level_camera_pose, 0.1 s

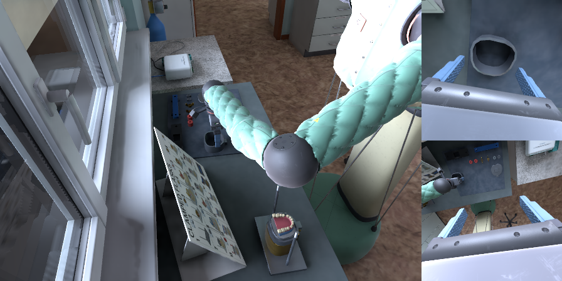R -36 272 1176, 0 100 0, -16 0 99, 110. L -13 813 881, 0 100 0, -10 0 99, 107. Camera 882, -3 69 72, 100 4 0
R491568544500600500484500599110 L497703470500600500490500599107

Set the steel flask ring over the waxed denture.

L497708470500600500490500599107
